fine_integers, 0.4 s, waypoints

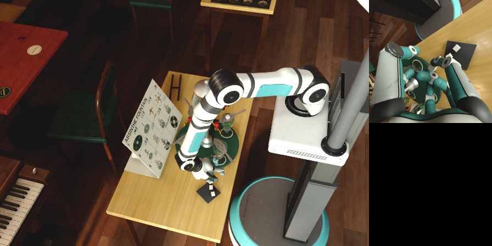R 386 190 120, -40 -34 -85, 90 1 -43, 38, tips 0 -49 147, 14 -5 147, -10 -15 113, -9 11 147, -46 -15 147. Base. Camera 204 1054 1609, 21 -59 -78, -96 -27 -5
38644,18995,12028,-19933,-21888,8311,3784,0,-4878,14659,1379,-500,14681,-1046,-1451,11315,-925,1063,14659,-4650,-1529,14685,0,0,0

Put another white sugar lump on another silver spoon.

37808,14954,15200,-14921,-26999,8765,2311,0,-4876,14661,833,-158,14379,-1059,-1461,11287,-399,640,14374,-4621,-1516,14680,38,-26,-1
